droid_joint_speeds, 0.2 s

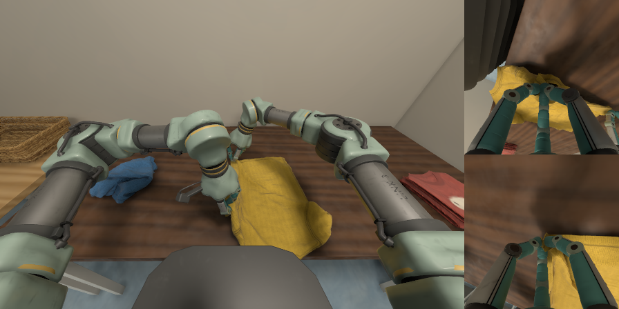R joints 93 11 -99 57 -96 82 -42, 636 -1 841, 5 32 -95, -47 -83 -30, 3, tips 0 -6 148, 9 7 147, -8 7 147. L joints 90 21 -76 126 -122 114 128, 353 15 905, 0 -14 -99, 50 86 -12, 0, tips 0 5 147, 5 -7 147, -8 1 142. Torso joints 254. Base. Head 0 40. Camera 112 0 1299, 76 0 -65, 0 -100 0

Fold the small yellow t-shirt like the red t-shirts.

[-0.06, 0.13, 0.11, 0.09, 0.06, -0.12, -0.02, 0.67, 0.000, 0.000, 0.000, 0.000, 0.000, 0.000, 0.000, 0.000, 0.000, -0.05, -0.14, 0.09, -0.12, -0.02, -0.10, 0.06, 0.70, 0.000, 0.000, 0.000, 0.000, 0.000, 0.000, 0.000, 0.000, 0.000, 0.000, 0.000, 0.000, 0.00, 0.00, 0.00]
